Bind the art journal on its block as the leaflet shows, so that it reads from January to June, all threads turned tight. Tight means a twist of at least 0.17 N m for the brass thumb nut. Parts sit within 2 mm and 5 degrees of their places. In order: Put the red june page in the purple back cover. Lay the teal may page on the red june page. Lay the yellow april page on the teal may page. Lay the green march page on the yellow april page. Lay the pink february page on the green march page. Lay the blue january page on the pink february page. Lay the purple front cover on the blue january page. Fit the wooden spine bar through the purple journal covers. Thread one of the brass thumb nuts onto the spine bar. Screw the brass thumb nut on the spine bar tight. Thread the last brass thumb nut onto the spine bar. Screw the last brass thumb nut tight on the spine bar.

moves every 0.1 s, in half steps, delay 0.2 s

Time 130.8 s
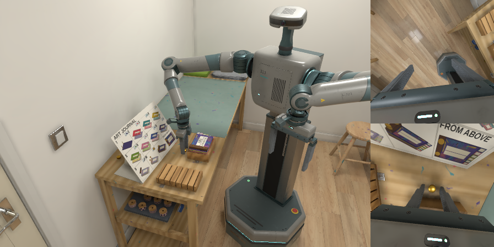C533 R485752567500600500533500594050e469643639 L586668443500600500435500576128e668581429

hold
R502494500
R502470502
R502440502e499466512
R500404500e500450520
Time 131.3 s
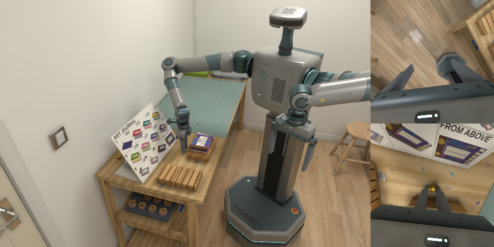C533 R485752566500600501533499594024e469643639 L586668443500600500435500576128e668581429

R504380498e502444522
R515372483500500500500e498442504
R529382466
R550418436
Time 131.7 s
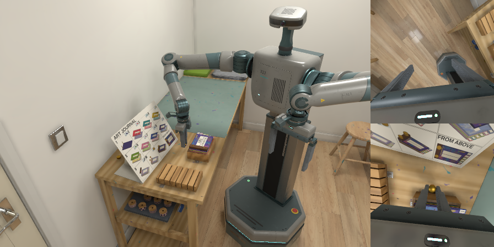C533 R485738566500600500533500594024e470636643 L586668443500600500435500576128e668581429

R564456415
R559498423
R545520444
R524522474
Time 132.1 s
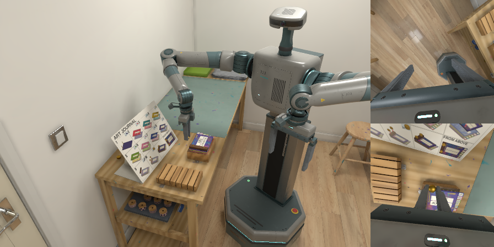C533 R491723557500600500533500594024e468630634 L586668443500600500435500576128e668582429

hold
hold
hold
hold
